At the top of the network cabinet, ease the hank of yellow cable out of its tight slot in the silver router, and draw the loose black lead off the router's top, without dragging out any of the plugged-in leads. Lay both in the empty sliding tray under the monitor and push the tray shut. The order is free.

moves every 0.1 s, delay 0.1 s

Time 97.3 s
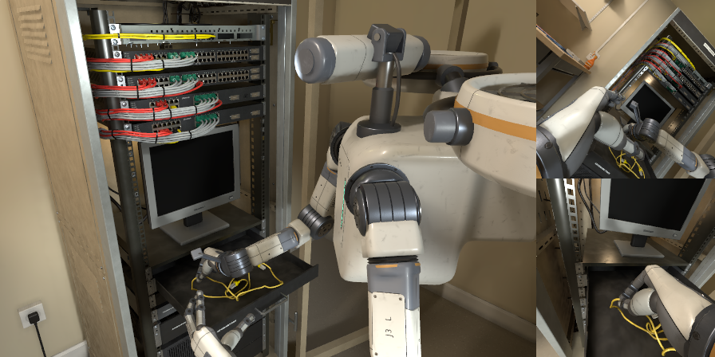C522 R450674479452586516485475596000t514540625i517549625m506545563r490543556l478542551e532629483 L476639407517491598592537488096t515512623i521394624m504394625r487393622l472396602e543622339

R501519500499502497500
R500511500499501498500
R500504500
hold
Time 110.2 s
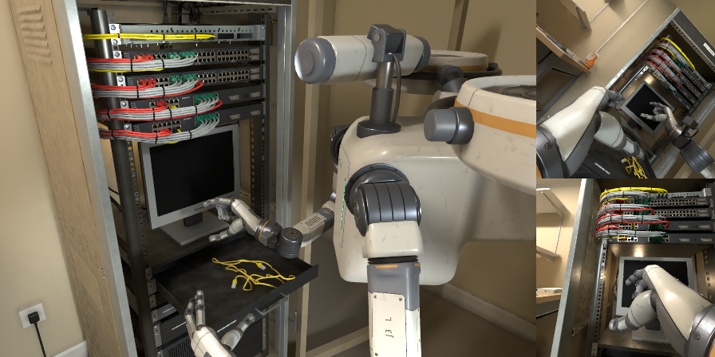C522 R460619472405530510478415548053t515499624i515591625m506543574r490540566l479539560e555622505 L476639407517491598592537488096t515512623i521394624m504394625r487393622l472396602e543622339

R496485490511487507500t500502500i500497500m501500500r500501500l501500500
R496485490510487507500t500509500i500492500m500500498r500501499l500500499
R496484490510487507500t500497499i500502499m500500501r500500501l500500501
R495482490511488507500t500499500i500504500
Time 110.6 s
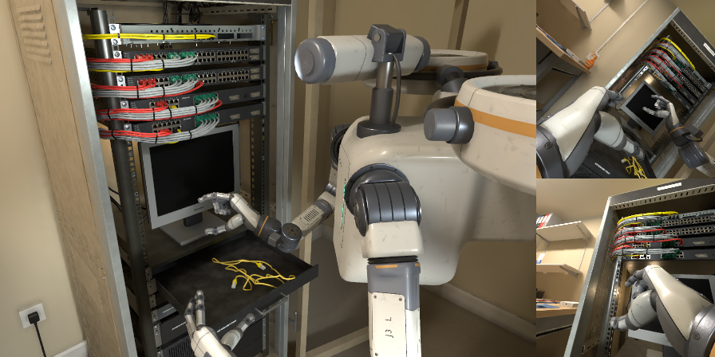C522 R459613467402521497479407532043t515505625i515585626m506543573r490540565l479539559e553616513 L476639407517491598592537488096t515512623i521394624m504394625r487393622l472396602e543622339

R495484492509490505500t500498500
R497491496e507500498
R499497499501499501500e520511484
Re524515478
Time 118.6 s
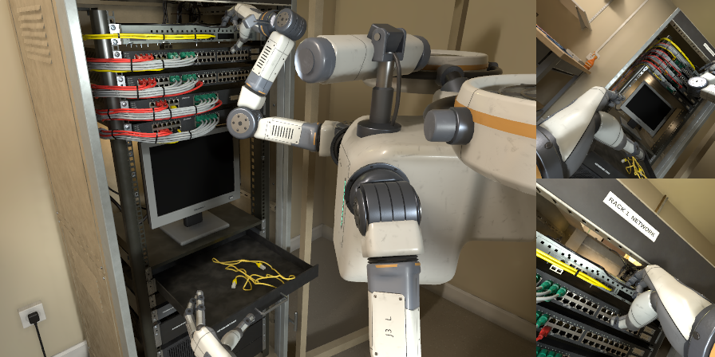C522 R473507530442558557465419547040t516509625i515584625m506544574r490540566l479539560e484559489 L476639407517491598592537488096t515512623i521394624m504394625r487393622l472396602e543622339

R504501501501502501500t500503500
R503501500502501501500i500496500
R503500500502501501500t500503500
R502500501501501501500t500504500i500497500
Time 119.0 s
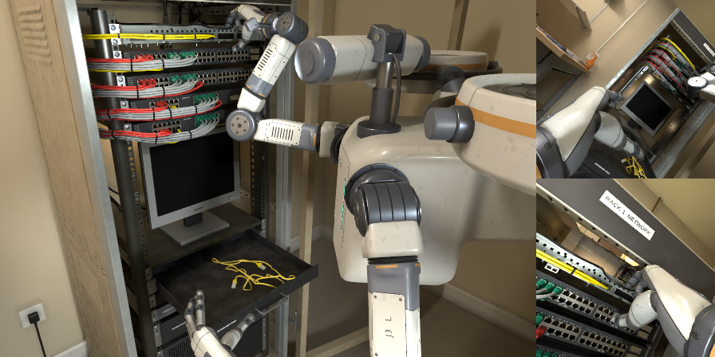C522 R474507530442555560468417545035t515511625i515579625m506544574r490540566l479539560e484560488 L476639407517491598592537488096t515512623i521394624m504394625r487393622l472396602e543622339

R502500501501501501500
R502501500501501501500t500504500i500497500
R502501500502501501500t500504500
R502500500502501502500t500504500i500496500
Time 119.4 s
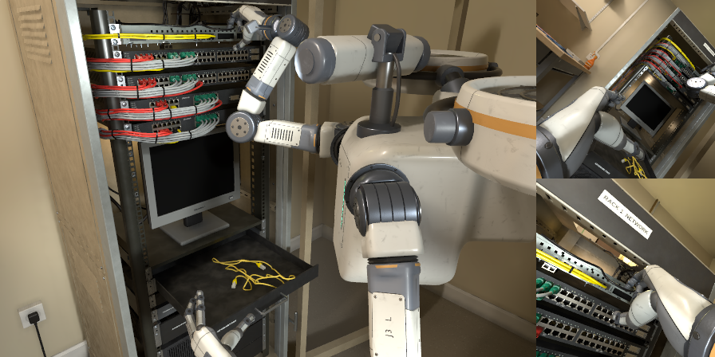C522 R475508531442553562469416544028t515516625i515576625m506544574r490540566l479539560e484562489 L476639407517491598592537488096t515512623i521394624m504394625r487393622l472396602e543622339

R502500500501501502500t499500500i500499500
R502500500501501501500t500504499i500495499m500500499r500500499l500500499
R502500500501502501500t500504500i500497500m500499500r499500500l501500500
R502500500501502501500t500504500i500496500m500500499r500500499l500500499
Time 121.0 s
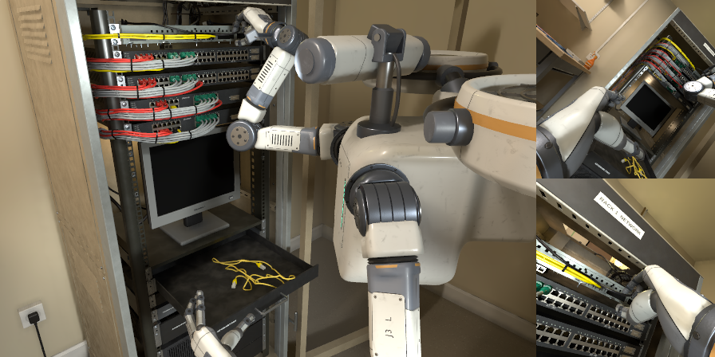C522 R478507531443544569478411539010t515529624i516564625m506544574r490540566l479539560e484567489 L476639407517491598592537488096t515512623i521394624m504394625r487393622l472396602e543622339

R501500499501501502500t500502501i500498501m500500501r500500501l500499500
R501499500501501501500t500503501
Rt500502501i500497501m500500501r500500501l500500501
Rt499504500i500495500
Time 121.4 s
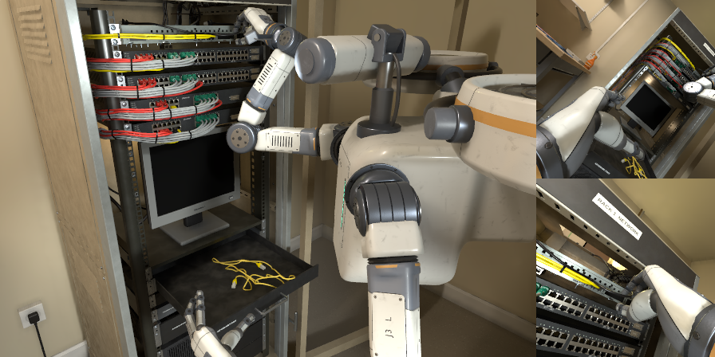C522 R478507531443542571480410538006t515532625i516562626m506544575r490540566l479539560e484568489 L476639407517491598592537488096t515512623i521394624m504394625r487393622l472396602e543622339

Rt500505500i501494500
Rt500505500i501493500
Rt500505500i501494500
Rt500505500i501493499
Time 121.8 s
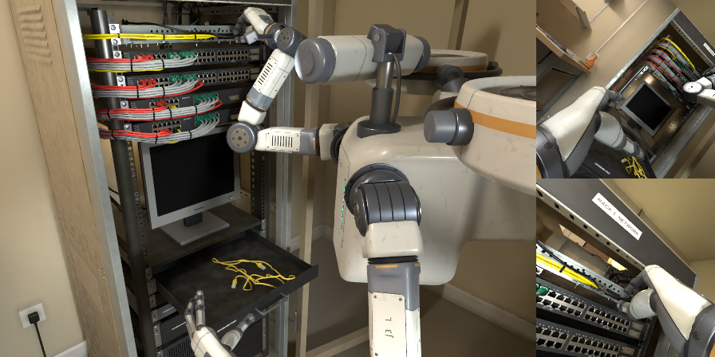C522 R478507531443542571480410538000t515537625i516555627m507544575r490540567l479539560e484568489 L476639407517491598592537488096t515512623i521394624m504394625r487393622l472396602e543622339

Rt500506500i501492498
Rt500507500
Rt500506498
Rt501512496i502488496m500500498r500500498l500500498
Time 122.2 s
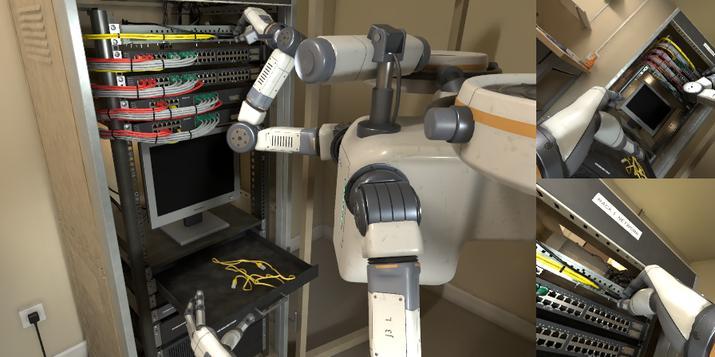C522 R478507531443542571480410538000t515539626i516554626m507544575r490540567l479539560e484568489 L476639407517491598592537488096t515512623i521394624m504394625r487393622l472396602e543622339

R501500500t501517493i503482493m500500497r500500497l501500497
R507499500501503501500t501518493i503482493m500500497r500500497
R513496500502506502500m500500497r500500497l501501497
R517495501502507502500m500500497r500500497
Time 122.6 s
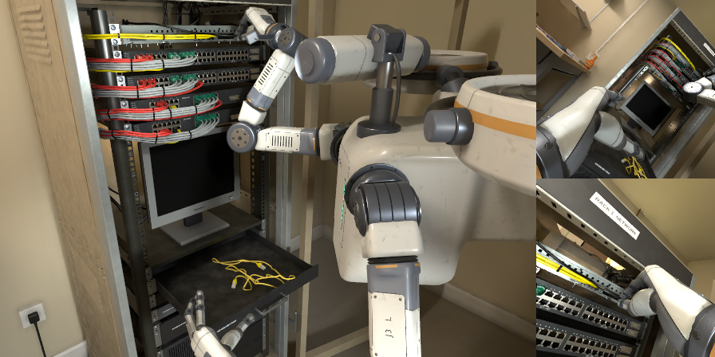C522 R482506531446540574484409538000t516540625i517552626m507544570r490540562l479540556e485568490 L476639407517491598592537488096t515512623i521394624m504394625r487393622l472396602e543622339

R519495501502508502500m500500497r500500497l500500498
R519495501502509503500m500500497r500500497l500500498
R518494501501509503500m500500497l500500498
R519495501501508502500m500500497r500501497l500501498
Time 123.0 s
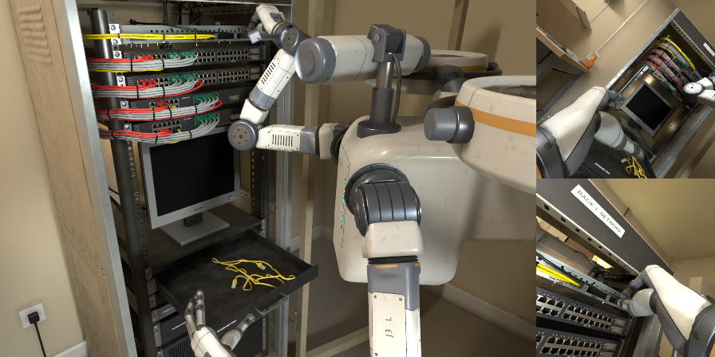C522 R489504532454537581491408537000t516540625i517552626m507544567r490540560l479540554e485566492 L476639407517491598592537488096t515512623i521394624m504394625r487393622l472396602e543622339

R519495501501508502500m500500497l500501498
R520496501501510502500m500500497
R522496500501511502500m500501498r499501499l500501499
R524496499501511501500l500501499
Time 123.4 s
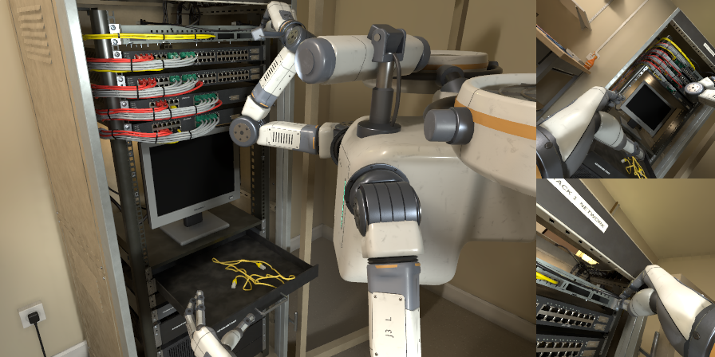C522 R499502533465534587499407536000t516540625i517552626m507544563r490541557l478541552e486564495 L476639407517491598592537488096t515512623i521394624m504394625r487393622l472396602e543622339

R524496499500511501500m500501499r500501499
R525496499500512501500r500501499
R524496499500512502500
R524498499499512502500r500501499e502492501
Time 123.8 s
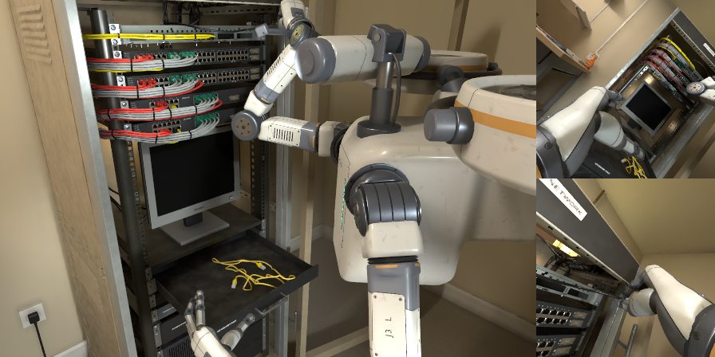C522 R510500532480533592507407536000t516540625i517552626m507545563r490542556l478542551e488561498 L476639407517491598592537488096t515512623i521394624m504394625r487393622l472396602e543622339

R523499499499512501500e499495497
R519504498498511501500e500498498
R515510498497511502500
R509519498495511502500
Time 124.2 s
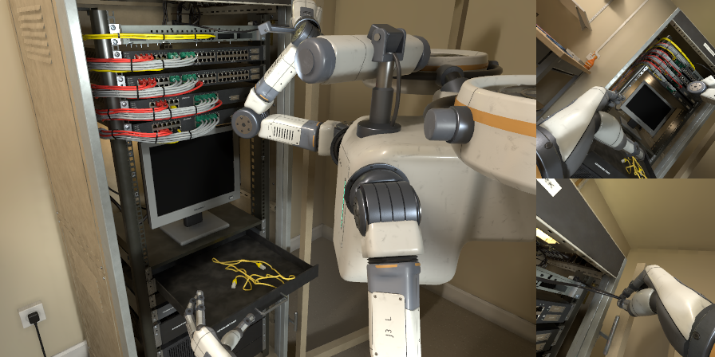C522 R519502532495536593515408537000t516540625i517552626m507545563r490543556l478542551e488560498 L476639407517491598592536488096t515512623i521394624m504394625r487393622l472396602e543622339

R504526497493511503500
R499532494491510504500e496526491
R497537493490509504500e495531486
R497539491490509504500e497533484
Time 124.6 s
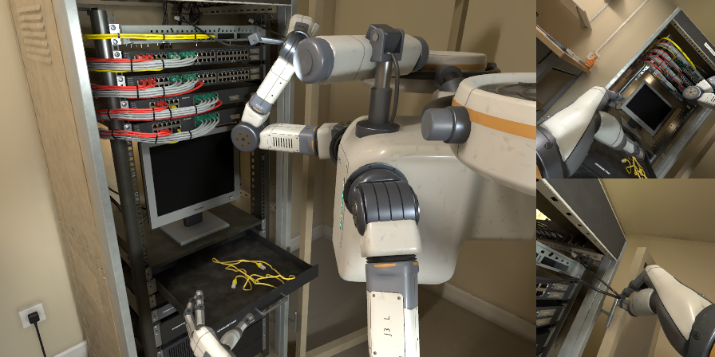C522 R517515531506547588524414544000t516541625i518552626m507545562r490543556l478542551e487572495 L476639407517491598592536488096t515512623i521394624m504394625r487393622l472396602e543622339

R498539491490509504500e498534480
R489539494490506503500e499534476
R486540495490505502500e503533481
R488539494491504502500
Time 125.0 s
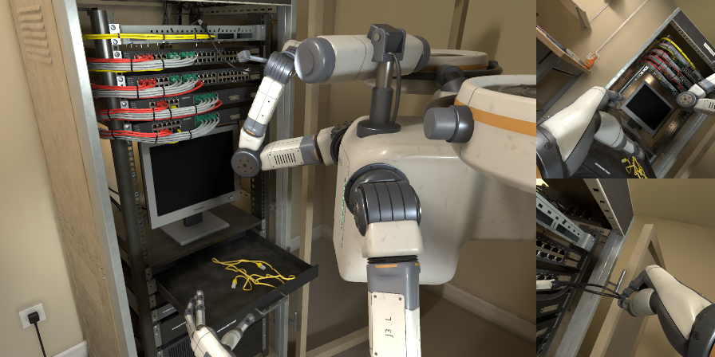C522 R515533527512559580533422553000t516541625i517552626m507545562r490543556l478542551e487587487 L476639407517491598592536488096t515512623i521394624m504394625r487393622l472396602e543622339

R487540493491502502500
R484541492491501502500
R483540491491500503500
R484540490491498503500e513527479
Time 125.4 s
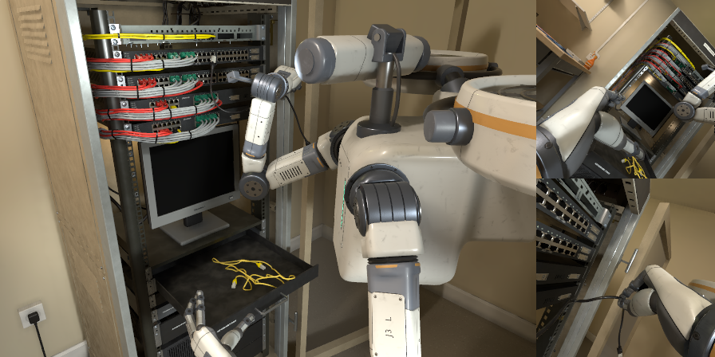C522 R508551523512568572537430561000t516541625i517552626m507545562r490543556l478542551e492601482 L476639407517491598592536488096t515512623i521394624m504394625r487393622l472396602e543622339

R483540490491497502500e515527480
R482540490492497502500
R483539490493496502500
R484539489493494501500
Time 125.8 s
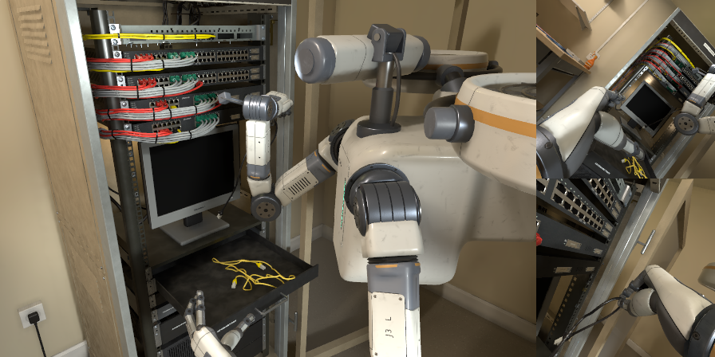C522 R501569519506576564536438570000t516541625i517552626m507545562r490543556l478542551e501612474 L476639407517491598592536488096t515512623i521394624m504394625r487393622l472396602e543622339

R483539489494493501500e526525480
R483539489495492501500e529524482
R483540488496490500500e532522492
R484540488496488500500e535521498
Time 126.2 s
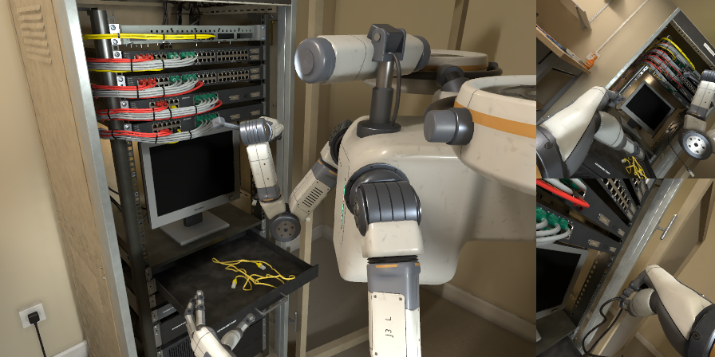C522 R493586513499581559527444578000t516541625i517552626m507545562r490543556l478542551e514623468 L476639407517491598592537488096t515512623i521394624m504394625r487393622l472396602e543622339

R484540488497487500500
R484539488497486500500
R483539488498485500500
R484540488498485500500
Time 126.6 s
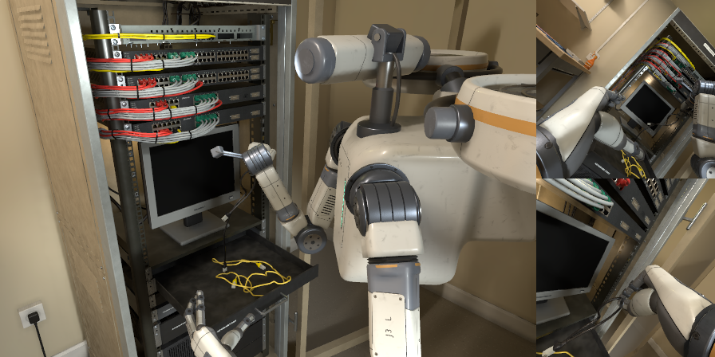C522 R486604508487583554510446584000t516541625i517552626m507545562r490543556l478542551e531631467 L476639407517491598592537488096t515512623i521394624m504394625r487393622l472396602e543622339

R484540488498486500500
R485539488498486500500
R485539488498486500500e533502508
R487536488498488500500e526500514
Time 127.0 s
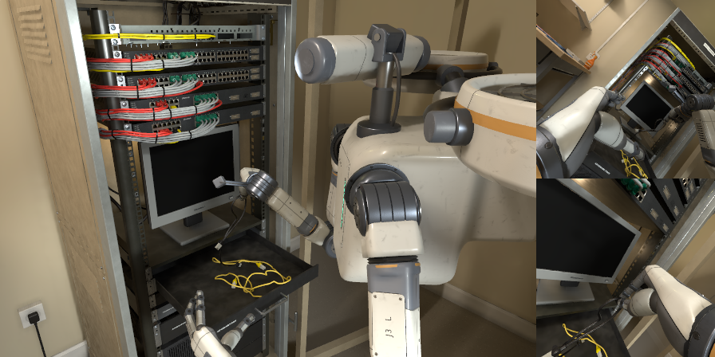C522 R479622502477584548491449585000t516541625i517552626m507545562r490543556l478542551e547633469 L476639407517491598592537488096t515512623i521394624m504394625r487393622l472396602e543622339

R489531490499490499500e519499515
R491529491499490499500e517499510
R491529491499490499500e515499509
R491529490499491499500e510498517
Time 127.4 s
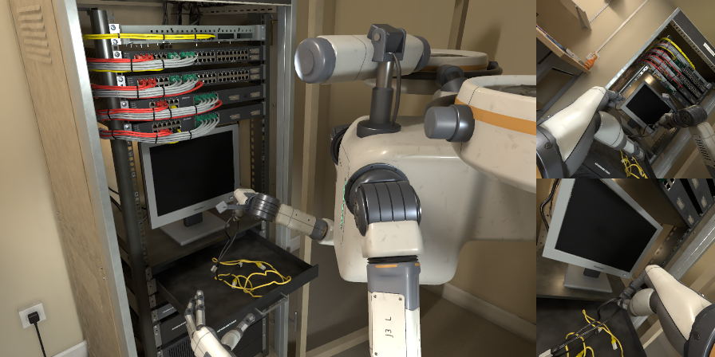C522 R474635498471585543478450584000t516541625i517552626m507545562r490543556l478542551e555632474 L476639407517491598592537488096t515512623i521394624m504394625r487393622l472396602e543622339

R492529490499492499500e505496524
R492529491499492499500e504496519
R493529491499492499500e506498510
R493529490499491499500
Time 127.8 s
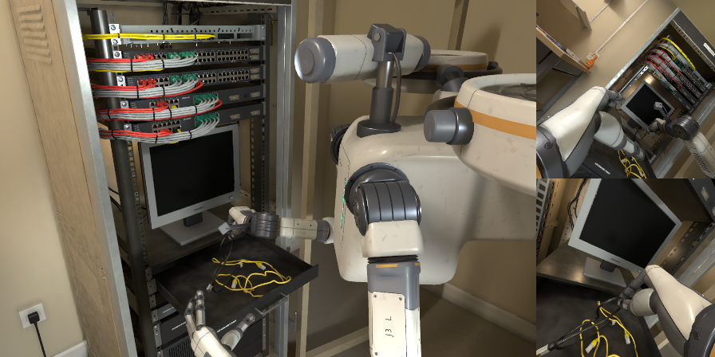C522 R471648494468586539467451581000t516541625i517552626m507545562r490543556l478542551e557631482 L476639407517491598592537488096t515512623i521394624m504394625r487393622l472396602e543622339

R492529490499491499500
R492529491499492499500
R492529490499492498500
R492528490499491498500
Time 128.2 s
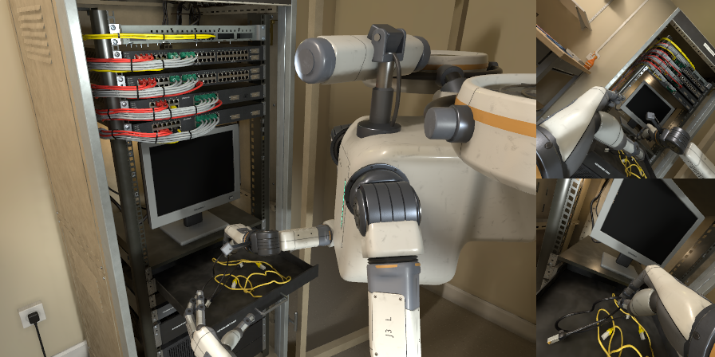C522 R468661490465588534456453577000t516541625i517552626m507545562r490543556l478542551e558631483 L476639407517491598592537488096t515512623i521394624m504394625r487393622l472396602e543622339

R492528490499491499500
R492529491499492499500
R493529491499492499500
R494525491499493499500e494500504
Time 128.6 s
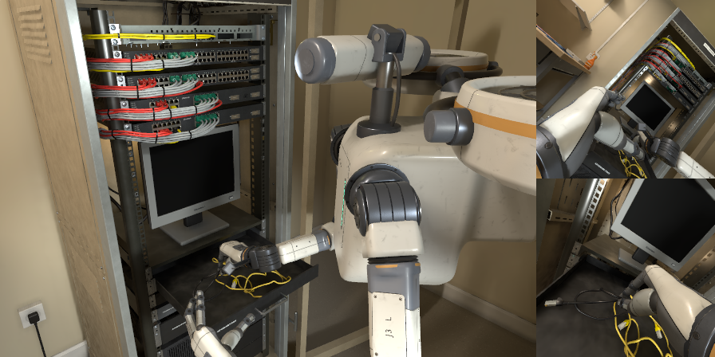C522 R464674485463589528446455571000t516541625i517552626m507545562r490543556l478542551e557631483 L476639407517491598592537488096t515512623i521394624m504394625r487393622l472396602e543622339

R495520493499494499500
R497511496
R499504499
R500500499500499500500
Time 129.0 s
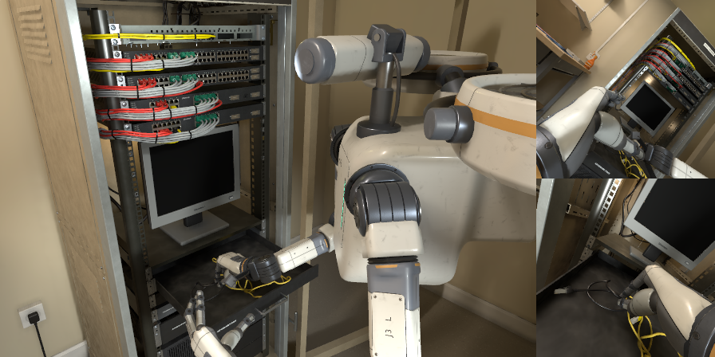C522 R463679483462589525442456569000t516541625i517552626m507545562r490543556l478542551e555631484 L476639407517491598592537488096t515512623i521394624m504394625r487393622l472396602e543622339

hold
hold
hold
hold
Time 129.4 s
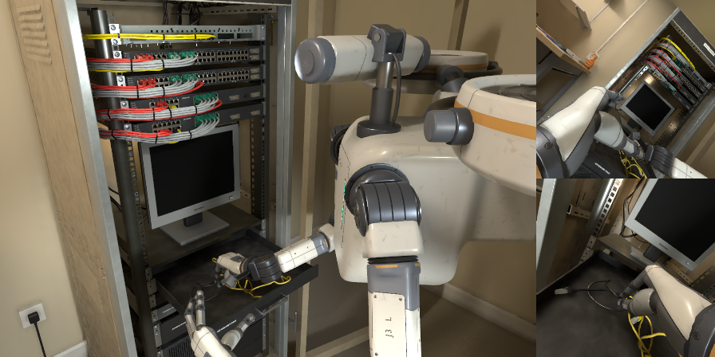C522 R463679483462589525442456568000t516541625i517552626m507545562r490543556l478542551e555631484 L476639407517491598592537488096t515512623i521394624m504394625r487393622l472396602e543622339

hold
hold
hold
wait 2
R500504501
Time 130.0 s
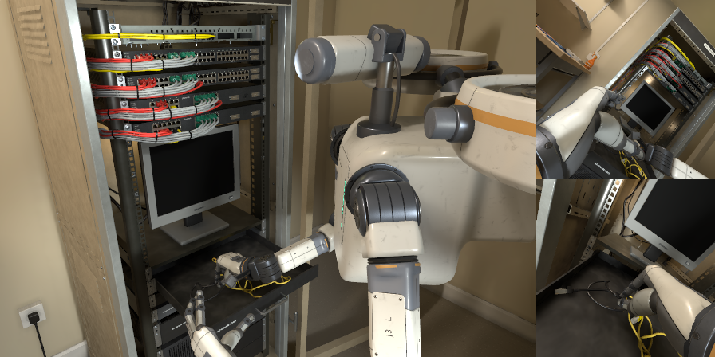C522 R463679483462589525442456568000t516541625i517552626m507545562r490543556l478542551e555631484 L476639407517491598592537488096t515512623i521394624m504394625r487393622l472396602e543622339

R501508502500499500500
R502510502
R503509502500499500500
R502506501t500508496i501491496m500499503r500499502l500499501
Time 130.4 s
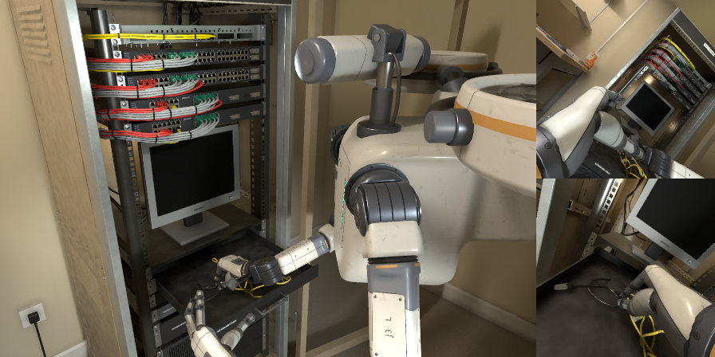C522 R464683484462589525441456567000t516541625i517552626m507545562r490543556l478542551e555631485 L476639407517491598592537488096t515512623i521394624m504394625r487393622l472396602e543622339

Rt499494499i499506499m500498507r500498507l501499503
Rt499484500i498520501m500499506r500498506l501497506
Rt500482501i499519500m500500505l501498507
Rt500488501i499512500r500500502
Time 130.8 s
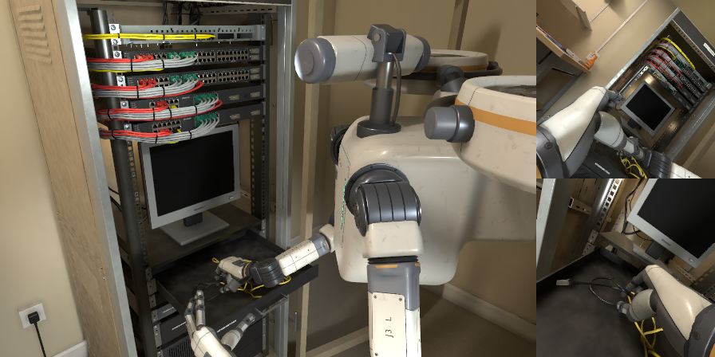C522 R464683484462589525441456567016t515525625i515570626m507544570r490540562l479539558e555631485 L476639407517491598592537488096t515512623i521394624m504394625r487393622l472396602e543622339

Ri500503499m500500502r500500502
Rm500500502r500500502
Ri500499500m500500502r500500502
Rm500500502r500500502
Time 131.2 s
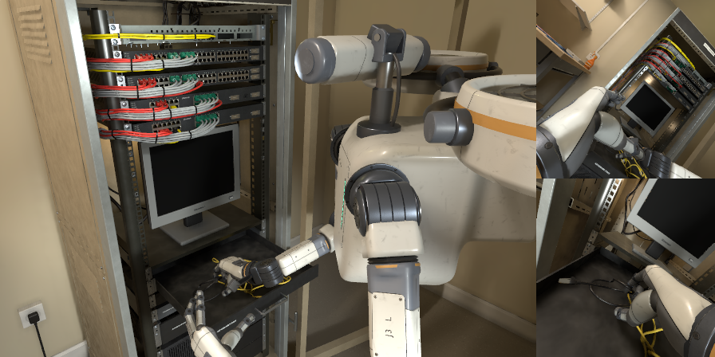C522 R464683484462589525441456567019t515523625i515571625m507544572r490540565l479539559e555631485 L476639407517491598592537488096t515512623i521394624m504394625r487393622l472396602e543622339

R500498500m500500502
R502491499
R506483499499500500500
R508478499
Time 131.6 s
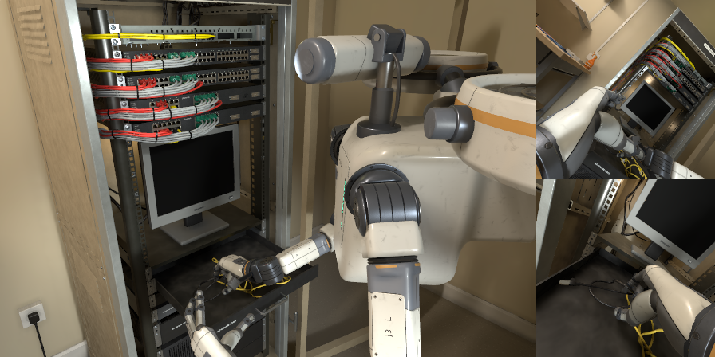C522 R465678484462589524441457568019t515523625i515570626m507544574r490540566l479539559e557630486 L476639407517491598592537488096t515512623i521394624m504394625r487393622l472396602e543622339

R510476499499500500500t500501500
R514479498498500499500
R519482497t500502500i500499500
R524489496498501499500e518494505
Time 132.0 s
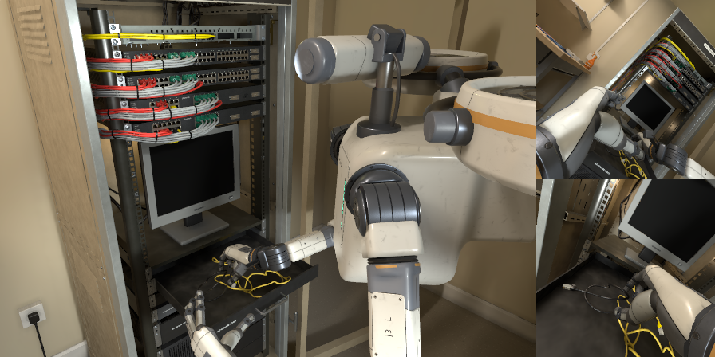C522 R472670483463590522440459569017t515524625i515570626m507544574r490540566l479539559e564628488 L476639407517491598592537488096t515512623i521394624m504394625r487393622l472396602e543622339

R527495496498502499500t500502500e519493504
R529499495498502498500t500501500i500499500e521492502
R530500495498501498500t500502500e522491502
R530500495498501499500t500501500i500498500e522490502
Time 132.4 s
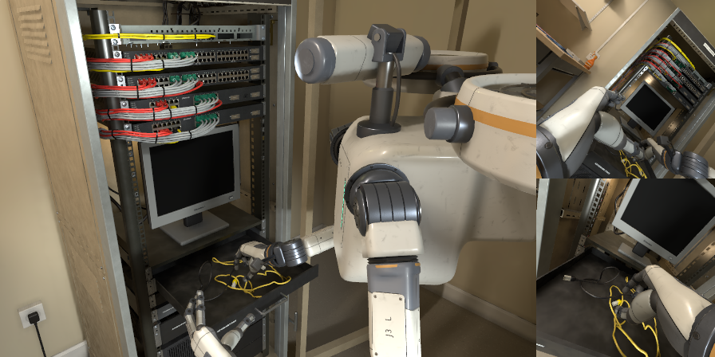C522 R485669481465592519441462571015t515526625i515569626m507544574r490540566l479539559e573625489 L476639407517491598592537488096t515512623i521394624m504394625r487393622l472396602e543622339

R529500495498502499500t500502500e520490502
R525500496498502499500t500500499e518490501
R520500497499501499500
R511500498
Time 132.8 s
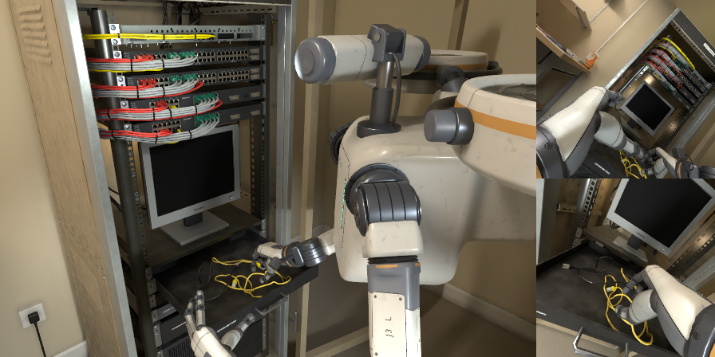C522 R495669479467593518441465573014t515526624i516568626m507544574r490540566l479539559e581621490 L476639407517491598592537488096t515512623i521394624m504394625r487393622l472396602e543622339

R504500499
hold
hold
R498508502t500499501
R496515504499500500500t500503500i500495499m500500499r500500499
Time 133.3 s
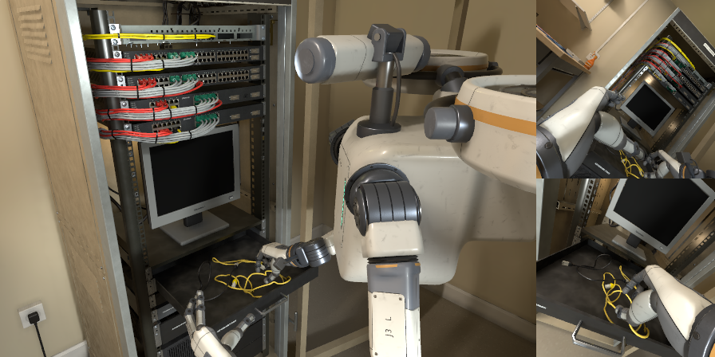C522 R496669479467593518442465573014t515526624i516568626m507544574r490540566l479539559e581620490 L476639407517491598592537488096t515512623i521394624m504394625r487393622l472396602e543622339

R495517505t500502500i500498500m499500500r499500500
R496515504t500504499i500496499
R498514502t499500500i500501500m500500501r500500501
R499513501
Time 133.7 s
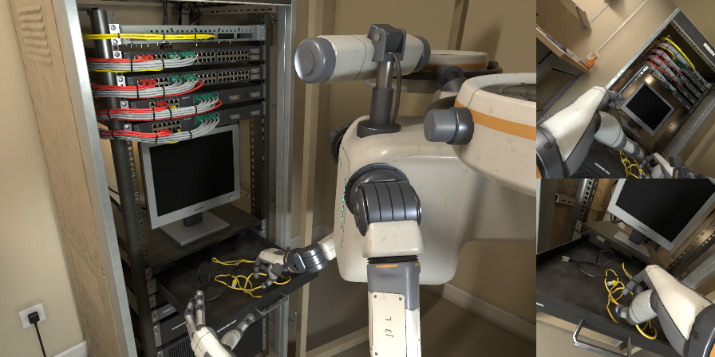C522 R494676481467593517442465573010t515529624i516564625m506544574r490540566l479539559e579622490 L476639407517491598592537488096t515512623i521394624m504394625r487393622l472396602e543622339

R499512501t500499501
R499511500
R500507500i499500500
hold
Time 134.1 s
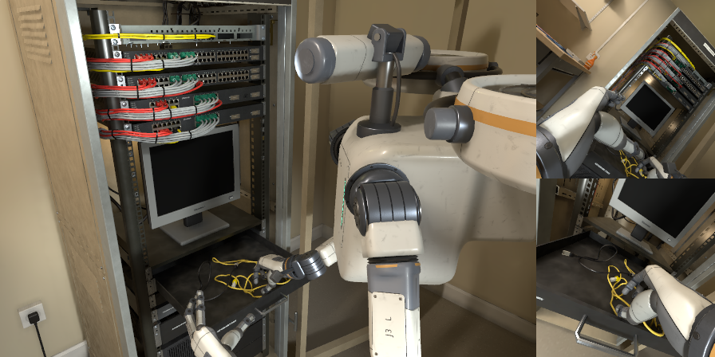C522 R493681481467593518442465573011t515529625i516566625m506544574r490540566l479539559e578622489 L476639407517491598592537488096t515512623i521394624m504394625r487393622l472396602e543622339

hold
Rt500505500i500496500
hold
Rt500505500i501496500
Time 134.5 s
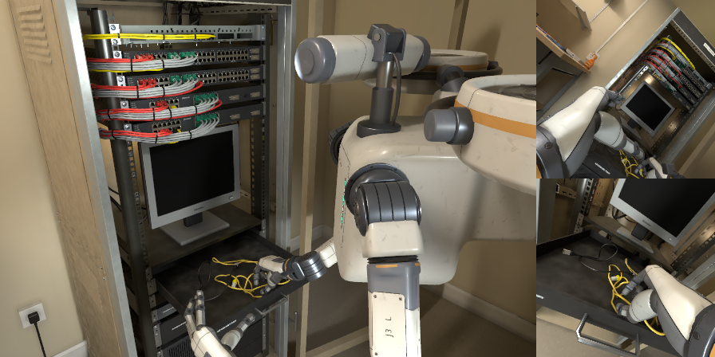C522 R494682481467593517442465573005t515533625i515563625m506544574r490540566l479539559e578622489 L476639407517491598592537488096t515512623i521394624m504394625r487393622l472396602e543622339

Rt500505500i501496500
Rt500505500i501496500
Rt500505500i500496500
Rt500505500i500496500
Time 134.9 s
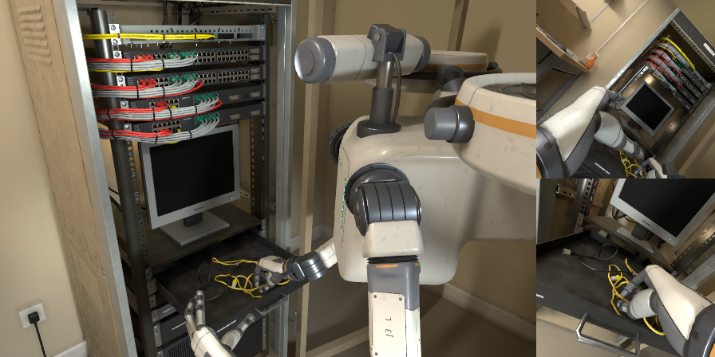C522 R494681481467593517442465573000t515539625i516558625m506544574r490540566l479539559e578622489 L476639407517491598592537488096t515512623i521394624m504394625r487393622l472396602e543622339

Rt500505500i500496500
Rt499505500i500496500
Rt500505500i501495500
R499500501i501495500
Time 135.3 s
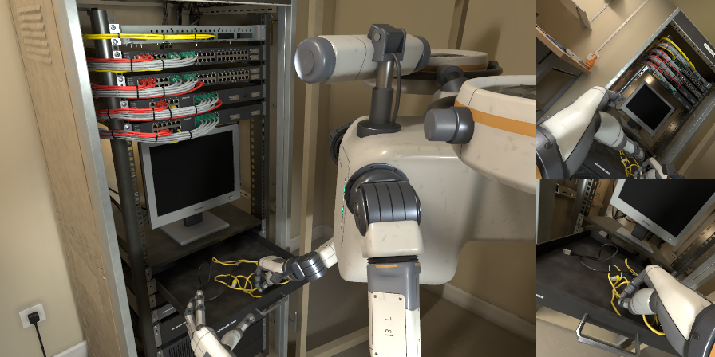C522 R494681481467593517442465573000t515543625i516555626m506544574r490540566l479539559e578622489 L476639407517491598592537488096t515512623i521394624m504394625r487393622l472396602e543622339

R496500506t500504499i501494499
R493501512501500501500i501492498
R491501515501500502500t501509498m500500499r500500499
R491502516501500502500t501514496i501489497m500500497r500500497l500501498e493499511
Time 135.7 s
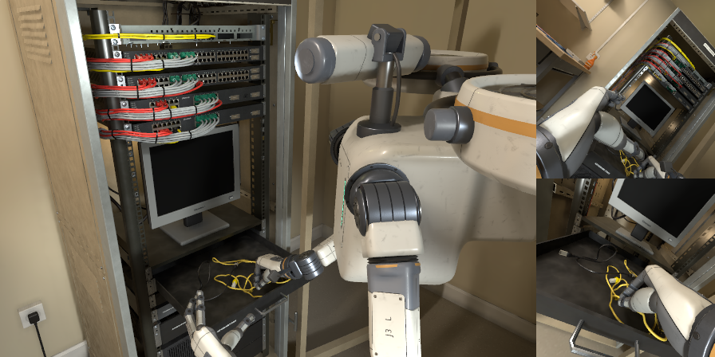C522 R491682485465592518442464573000t514542626i517553626m506544574r490540566l479539559e577622491 L476639407517491598592537488096t515512623i521394624m504394625r487393622l472396602e543622339

R491503516t502518494i502486495l500500497
R491505515500500501500m500500497r500500497l501500497
R492506514501500501500m500500497r500500497l501500498
R492506513m500500497r500500497l501501498
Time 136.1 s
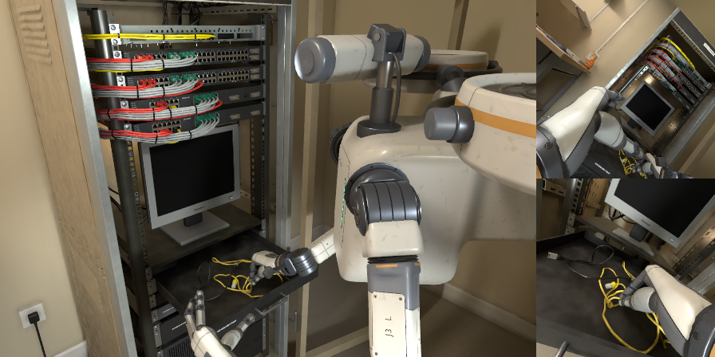C522 R487683492464591519443462573000t514543625i516552626m506544570r490540562l479539556e574622495 L476639407517491598592537488096t515512623i521394624m504394625r487393622l472396602e543622339

R493506512500500501500m500500497r500500497l500500498
R494505511500500501500t502516495l500500498
R496503507t502508497i501493497m500499500r499500500l501500500
Rt502494499i499509501m500500502r500500502l500500502
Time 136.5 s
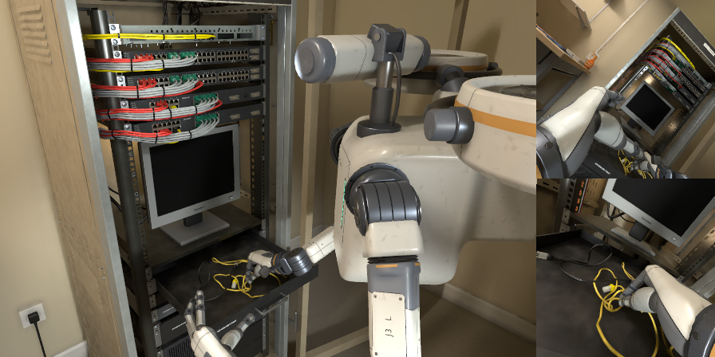C522 R484685496463591519443461573000t514542626i517552626m506544568r490540560l479540554e572623496 L476639407517491598592537488096t515512623i521394624m504394625r487393622l472396602e543622340

Rt502486499i499514500r500501505l500499505
Rt501486499i499515500m500500506
Rr500501503l500500503
Ri499505499m500500503r500500502
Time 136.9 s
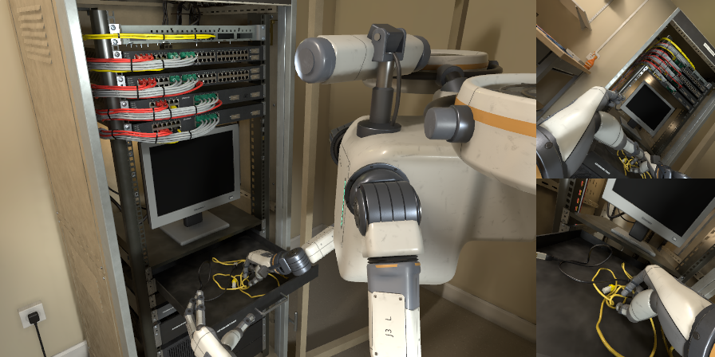C522 R484685496463591519443461573011t515528625i516565626m506544574r490541565l479539559e572623496 L476639407517491598592537488096t515512623i521394624m504394625r487393622l472396602e543622340

Rt500498500l500500501
hold
hold
R501499500t500499500i500501501
R503492498500498500500
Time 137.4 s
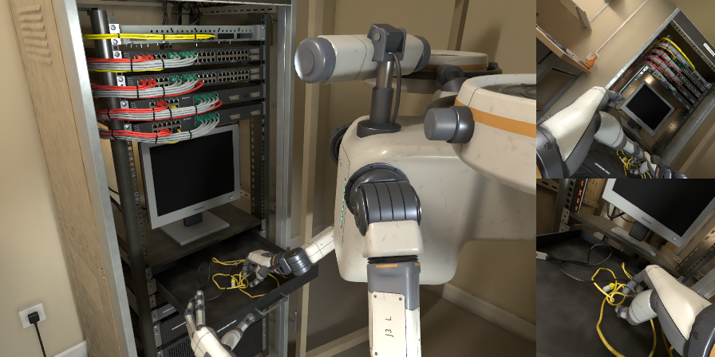C522 R484685496463591519443461573014t515526625i515567625m506544574r490541566l479539560e572623496 L476639407517491598592537488096t515512623i521394624m504394625r487393622l472396602e543622340

R505484496501496500500t500499500i500501500
R507479494501495500500
R508478493501494500500
R510480490502492500500i500501500
